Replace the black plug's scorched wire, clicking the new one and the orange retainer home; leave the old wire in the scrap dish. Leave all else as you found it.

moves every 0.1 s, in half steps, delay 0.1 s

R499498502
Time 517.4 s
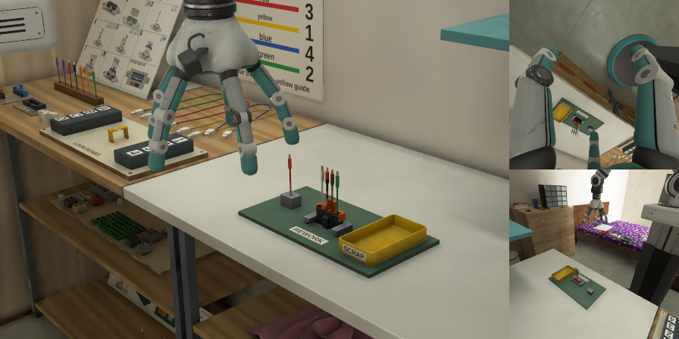C522 R488574468500600500456500590158t500410647i585472647m553573647r447573647l415472647e434434505

Ri502499499l498499499
Ri510497495l490497495
Ri519494489l481494489
Ri518494489l482494489
Ri516495489l484495489
Ri512496491l488496491
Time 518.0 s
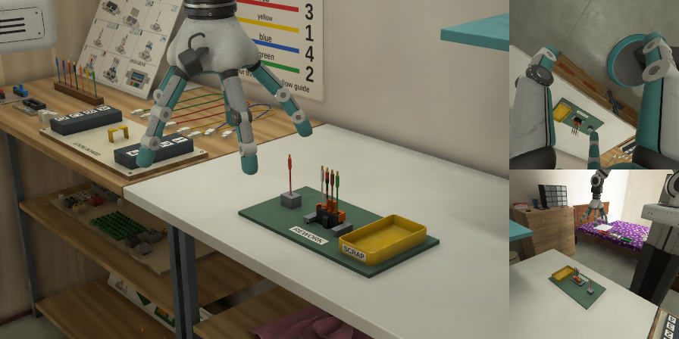C522 R488574468500600500456500590158t500410647i605466636m553573647r447573647l395466636e434434505

hold
hold
R499500502
R502502511t500504500m498497500r502497500
R511508524t500507500m496494500r504494500
R522514543t500510500m494492500r506492500
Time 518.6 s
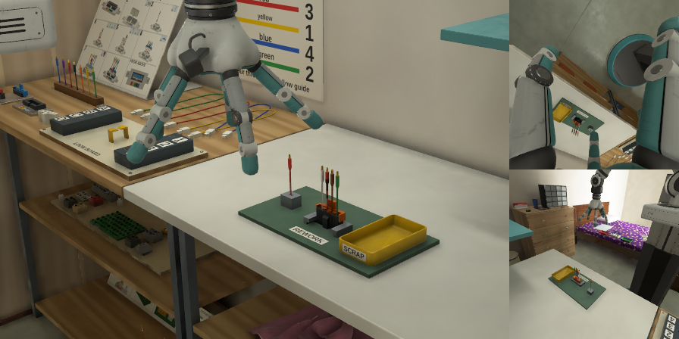C522 R489575470500600500456500590158t500412647i613463629m551571647r449571647l387463629e435434506

R530520560500502500500t500510500m494492500r506492500
R538526577t500509500m494492500r506492500
R545530589500502500500t500507500m494491500r506491500
R547532593t500505500m494491500r506491500
R547532593501502498500t500505500m494491500r506491500
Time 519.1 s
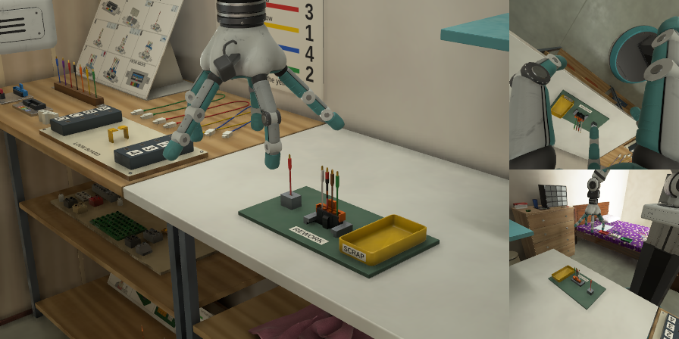C522 R499582489499600500458500591128t500427647i613463629m542558647r458558647l387463629e444438513

R546532591501504498500t500506500m493491500r507491500
R546532591t500507500m493491500r507491500
R546532591501502498500t500508500m493491500r507491500
R546530591501502498500t500508500m493491500r507491500
R546530591501502498500t500508500m497496500r503496500
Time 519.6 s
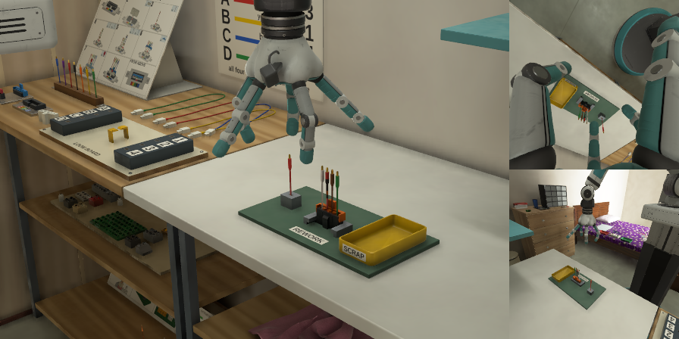C522 R511590512500600499460500591103t500435647i613463629m533546647r467546647l387463629e454443522

R547532590501502498500t500508500m497496500r503496500
R545532589501502498500t500508500m498497500r502497500
R545530586501502498500t500510500
R540530578t500505500
R535532570502502501500t500501499
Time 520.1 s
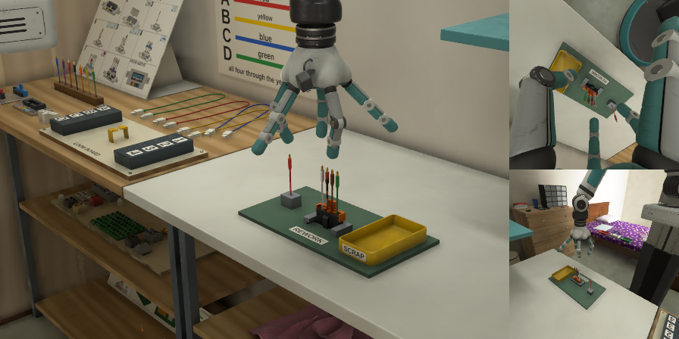C522 R525600539500600499462501592082t500450647i613463629m528539647r472539647l387463629e466455537

R530528557t500502500
R524524544501500498500t500502500
R514516530
R507510519
hold
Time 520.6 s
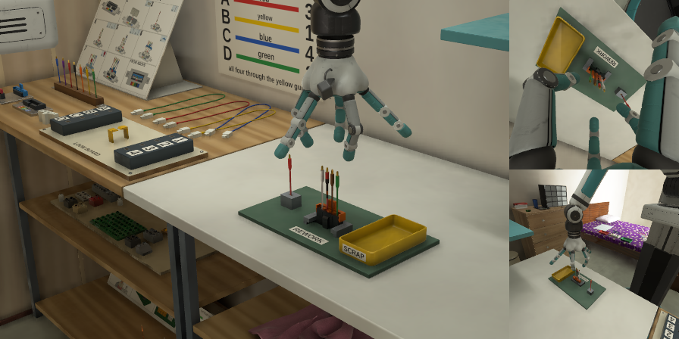C522 R531606551500600500462500593080t500452647i613463629m528539647r472539647l387463629e470462542

hold
hold
R498498499
hold
R498496499
hold
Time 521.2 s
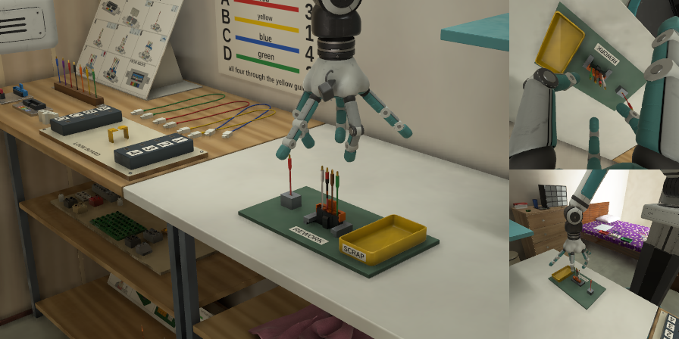C522 R531607552500600500462500593080t500452647i613463629m528539647r472539647l387463629e470463543

hold
hold
R498508499
R498518496
R498536496
R498552496
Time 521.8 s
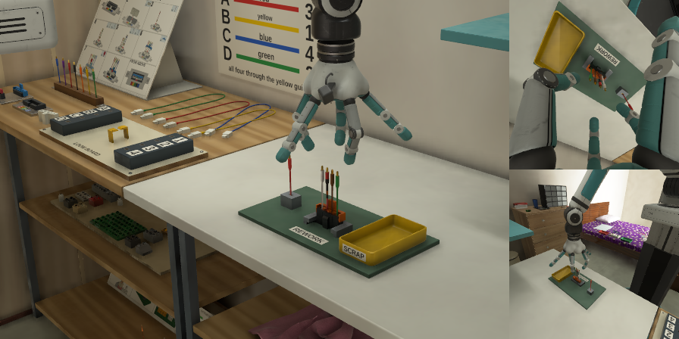C522 R531610552500600500462500593080t500452647i613463629m528539647r472539647l387463629e472466543

R498564496
R498568496
R497566498
R498558499
R498546499
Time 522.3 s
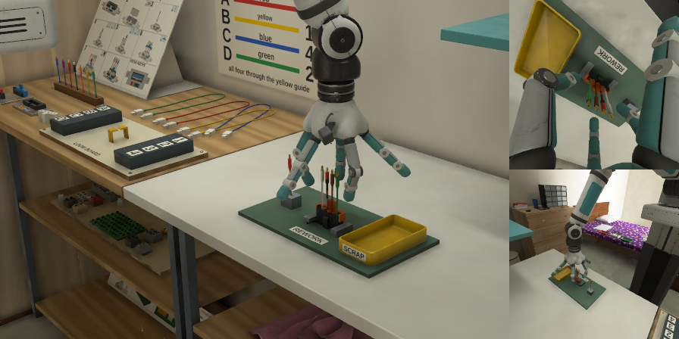C522 R531626552500600500462500593080t500452647i613463629m528539647r472539647l387463629e477477543

R497534501
R500520500
R498510499
R498502499
hold
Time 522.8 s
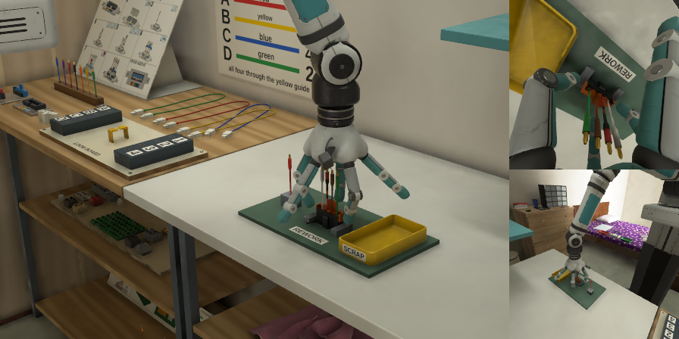C522 R531635552500600500462500593080t500452647i613463629m528539647r472539647l387463629e480484544

hold
R498500499t500504500m497496500r503496500
Rt500507500m495494500r505494500
R498500499t500510500m494491500r506491500
Rt500511500m493491500r507491500
R497500501500502500500t500511500m493490500r507490500
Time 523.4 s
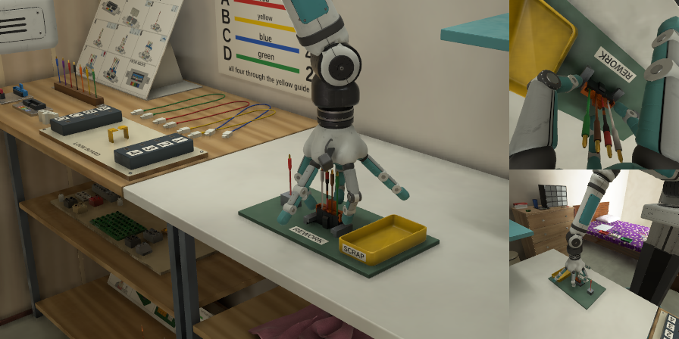C522 R531635552500600500462500593064t500461647i613463629m523532647r477532647l387463629e480484544

Rt500508500
Rt500515493i498501501m492488494r507490495l502501501
Rt500530483i496501504m484477485r513481487l504501504
R498500499t500539473i494502505m478468477r518476480l506502505
R498498499t500537475i494502505m479468478r513482486l506502505
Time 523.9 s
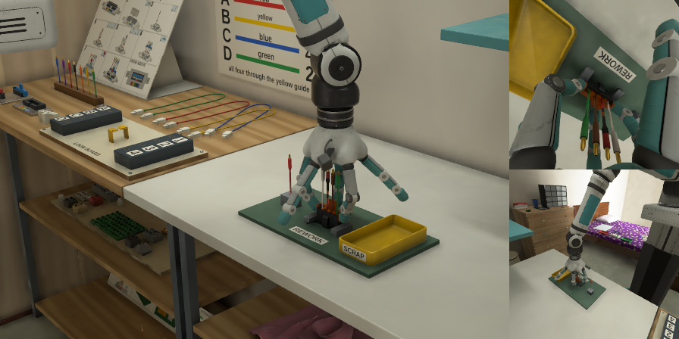C522 R531635551500600500463500593042t500467646i610464631m520531647r490514640l390464631e480485544

R500498500t500537476i494502505m479464477r507491494l506502505
R500496500i494502505m479462476r503497500l506502505
R498496499i494502504m479461476l506502504
Ri494502504m479460475r504498498l506502504
R500496500t500535478i494502504r505498497l506502504
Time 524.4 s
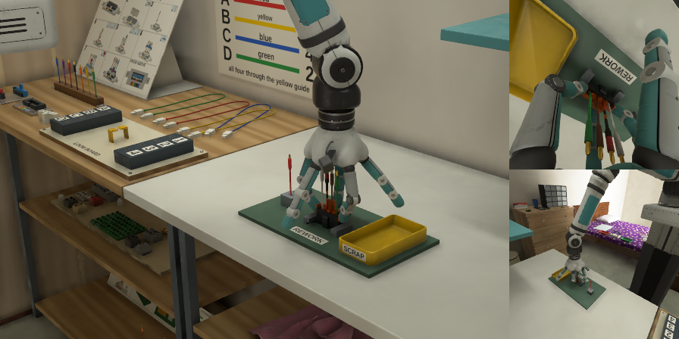C522 R531635551499600500463500593034t500470644i601467639m519533647r495504635l399467639e480485543

Ri494502504m480459475l507502504
R500494500
R500490500t500534478m480459474r506498496
R500488500m480458474r507498496l503501502
R500484500
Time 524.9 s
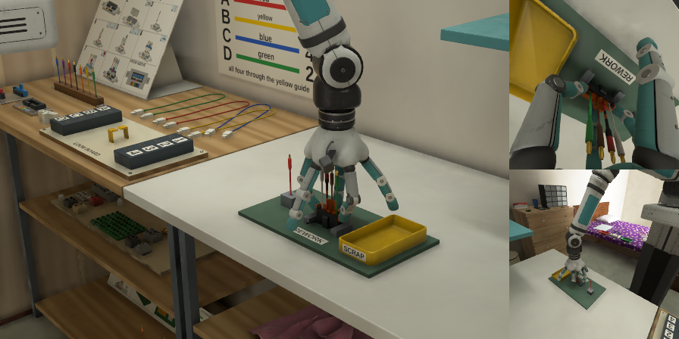C522 R531635551499600500463499593034t500470645i594469643m519534647r495505635l407469643e480485543

R497488501
R500488500
R498486499t500533479m480457472l500500499
R498482499
R504484505
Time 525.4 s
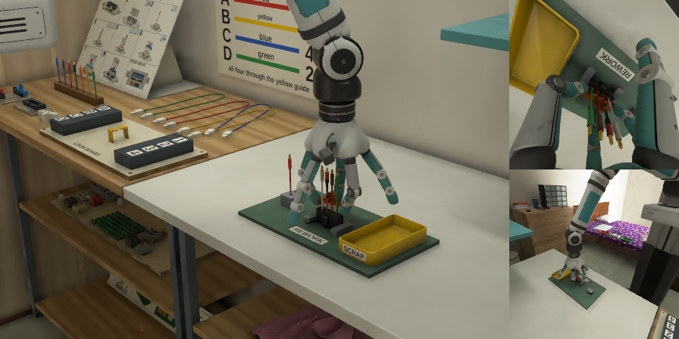C522 R532632551500600500463500593034t500471644i594469643m520534648r496505635l409470645e479482543

R510486511m480456472r508498496l502501501
R512492515
R510496511
R506498506
hold
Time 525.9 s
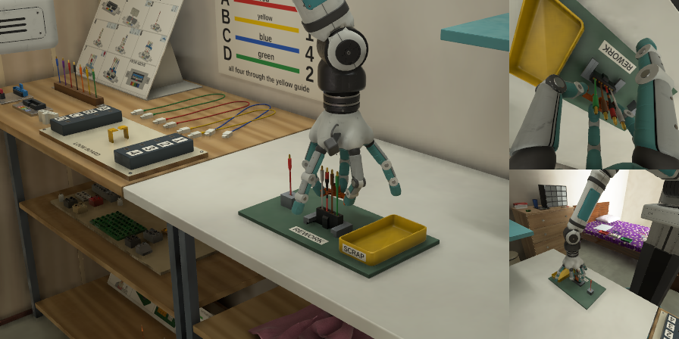C522 R534629553500600500463500593034t500471644i594469643m521534648r496505635l411471645e479481545

Rt500533480m479456471r508499495
hold
R498500499
R497500505t500532480m479455470r508499495
R497502512500502500500
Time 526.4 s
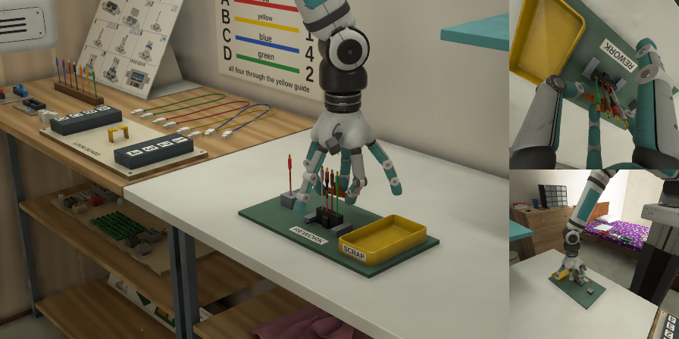C522 R534629554500600500463500593034t500472644i594469643m521534648r497506635l411471645e479482545

R495504526500506500500
R492508535500510500500
R487512542501514498500
R485516545501516498500t500531481m477455469r508499496
R485518545500518500500
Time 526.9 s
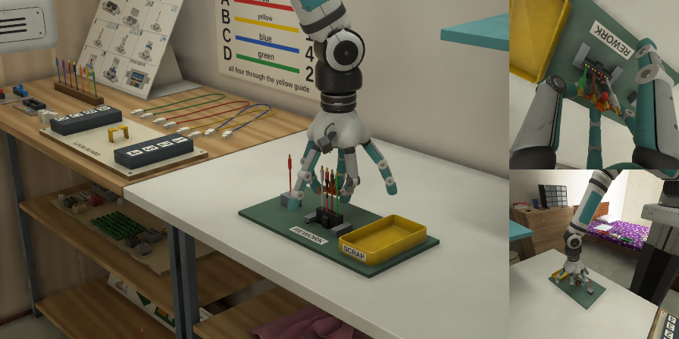C522 R532632563500600500471500596035t500471644i594469643m523533648r498506634l411471645e478484551

R486518543500518500500
R487518535502514501500
R489518524502510501500t500531482m475455468
R492516512
R497514505
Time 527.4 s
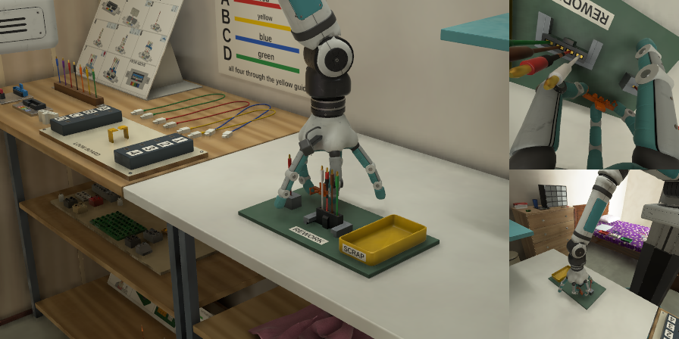C522 R529637572500600500483500599035t500471644i594469643m523533648r498507635l411471645e478488556

R500510500
hold
R499502497
R498500499
Rm476458471r507498495
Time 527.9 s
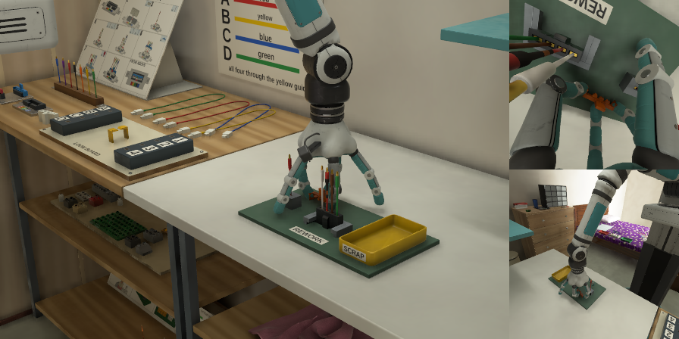C522 R529640573500600500484500599035t500471645i594469643m523533648r499507635l411471645e478490556

Rm474456467
Rt500524487m478465478r505498496
Rt500509497m492486496r502499499
R498502499t500499500m500500501r500500501
Rm501500500r500501500
Rt500500499m501501500r499501500
Rt500501499r499502500
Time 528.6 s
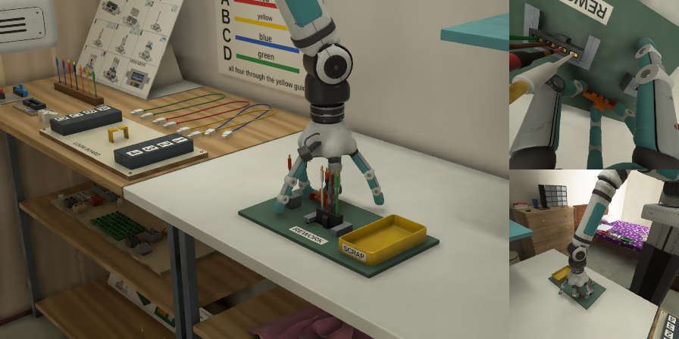C522 R529640572499600501484499599038t500467646i594469643m523533648r498507635l411471645e478490556

R497498498t500499499m503503500r498503500
R497488498t500494500i506498496m505506500r491511505l492497496
R498476499t500488500i511497493m507508499r483520509l485495491
R500458500t500490501i511497492m503504499r482521510l482494488
R500446500t500495501i510497493m500500499r486517507l487496491
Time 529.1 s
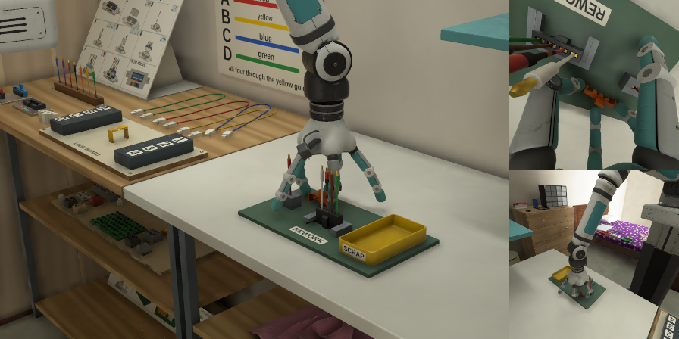C522 R529638572499600500484500599055t500461645i599468640m528538647r490517639l404469642e478488556

R498450499m498497500r491510504l490497492
R499464497i506498495m498497500l494498495
R499482497i504498496m498497500r497503501l496499496
Ri504499497l497499498
R498498499i504499496
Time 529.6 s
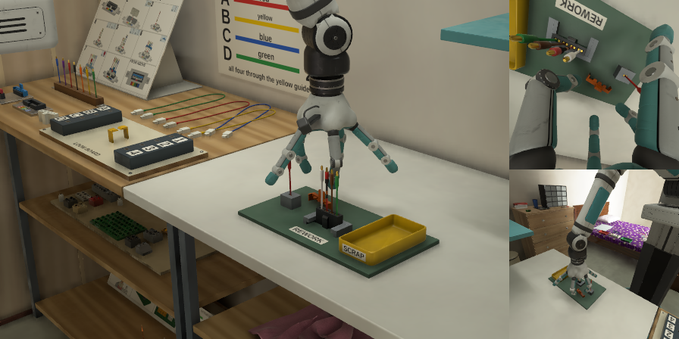C522 R529627572500600500484500599072t500456646i607465634m527537647r475535647l388464630e475479556

Ri506498494
Rt500501500i505498495m499498500r501498500
R498492499500504500500t500505500m497496500r503495500
R498486499500510500500t500508500m495493500r505492500
R498476499500518500500t500510500m494491500r507491500
R497466498500524500500t500511500m493491500r507491500
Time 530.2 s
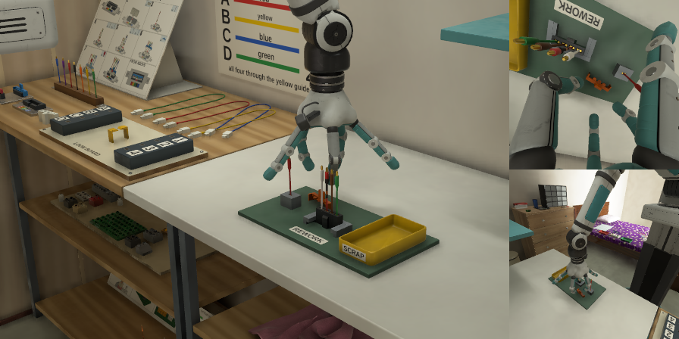C522 R529625572500600500491500600057t500464646i609464632m522530647r479529647l387463629e475477555

R498458496500528500500t500511500m493490500r507491500
R499458494500532500500t500507500m495494499r504495499
R499464490500534500500t500504500m496495499r503496499
R498472484500534500500t500503498i503499497m497497498r503496498
R495480478500534500500t500514493i501500499m492489494r508488494l504501503
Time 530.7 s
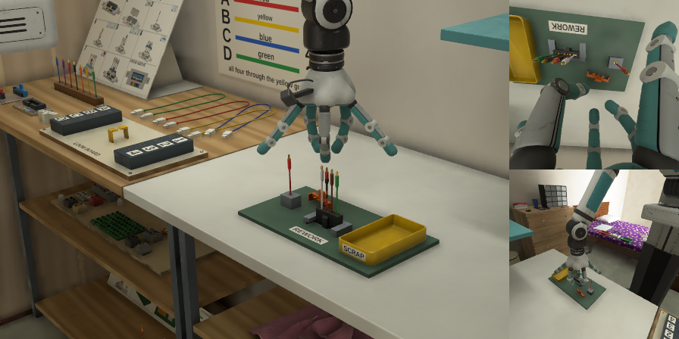C522 R529615571500600500521500598034t500475646i609464632m515521646r486520646l387463629e472470553

R497486475500536500500t500502501i503499497m499499501r501499501l500500499
R497488472500536500500t500505498i503499498m497496498r503496498l501500501
R497488472500534500500t500514492i500500499m492489493r508490493l503501503
R497488472500534500500t500496502i504499496m502502502r497504502l499500499
R497490472500534500500i503499497
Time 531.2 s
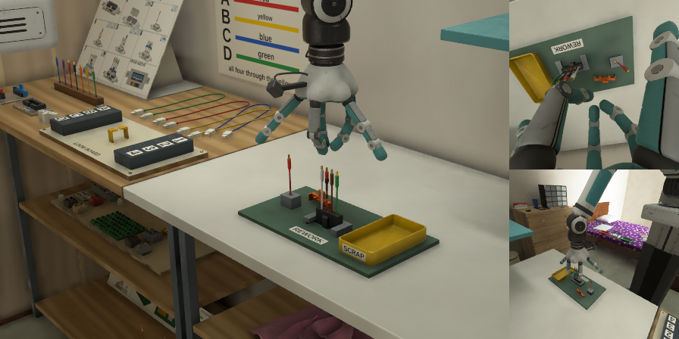C522 R528612564500600500552500585009t500489640i609465632m508511641r493510641l390464632e471466549

R496490473500534500500l497499497
R496490473500532500500m503504502r497504502
R496492469500528500500
R496496466500524500500
R496502469500516500500
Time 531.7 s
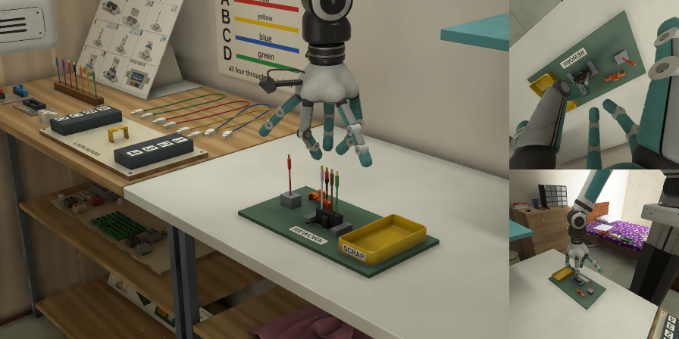C522 R528610556500600500574500567031t500476647i612464629m514519647r486519647l387463629e470464545

R496504473500508500500
R497504479
R497502486
R498500492
hold
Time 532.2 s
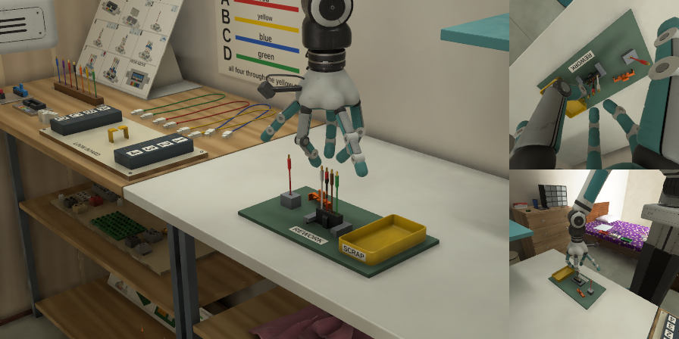C522 R528611551500600500576500565031t500476647i612464629m514519647r486519647l387463629e471464542

hold
hold
R497506501t500504500m498497500r502497500
R499514502498502499500t500505500m497496500r503496500
R499522502t500505500m497496500r503496500
R499528502t500505500m497495500r503496500
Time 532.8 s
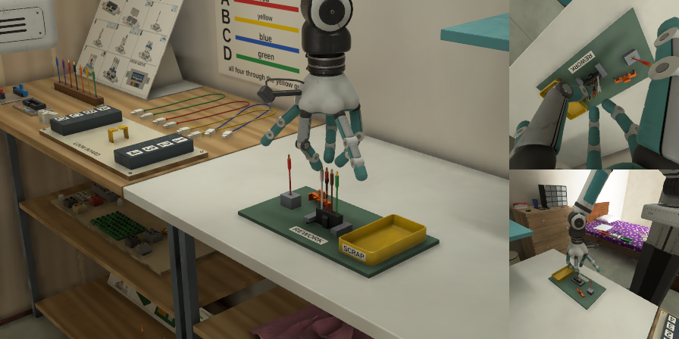C522 R528614551500600500577500564024t500480647i612464629m512517647r488516647l387463629e472465543

R498528499t500505500m497495500r503496500
R497524498t500505500m497495500r503496500
R498512499t500505500m496495500r503495500
Rt500505500m496495500r503495500
Rt500505500m496495500r504495500
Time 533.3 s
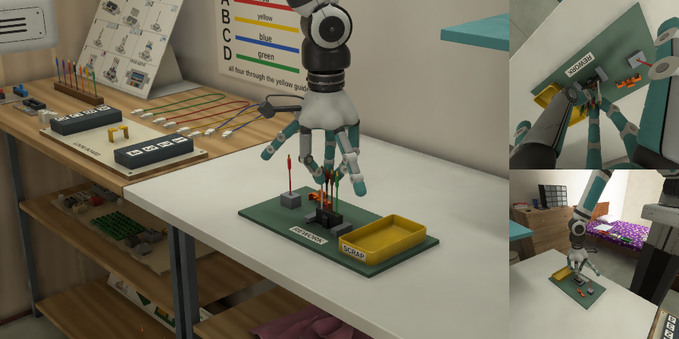C522 R528620551500600500577500564008t500488647i612464629m507509648r492510647l387463629e474470543

R498498499t500505500m495494501r504495499
Rt500500499m497496501r505494502
Rt500508495i500500501m494492494r507491496l501500501
Rt500524483i496501504m487481482r514481483l503501503
Rt500536469i494502505m481474470r520473467l505502505
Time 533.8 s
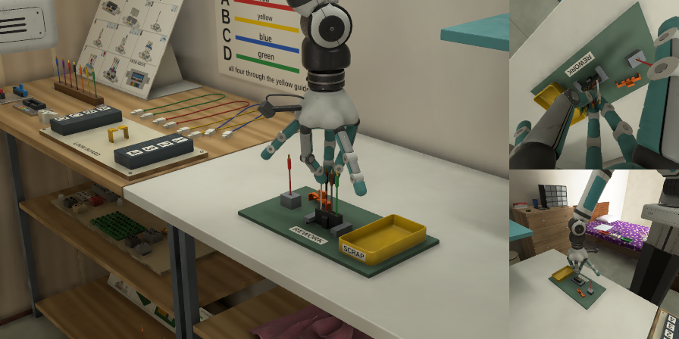C522 R527620551500600500577500564000t500491647i612464630m505505648r495506650l388464630e474470543

Rt500531474i493502506m483478477r518476473l506502505
R500492500t500527479i492502506m486480482r515477478l506502505
R501488498t500528476i495502504m486478479r517474474l506502505
R501484498t500531473m484475476r519471470l506502505
R503478499t500534468m482473472r521469466l506502504
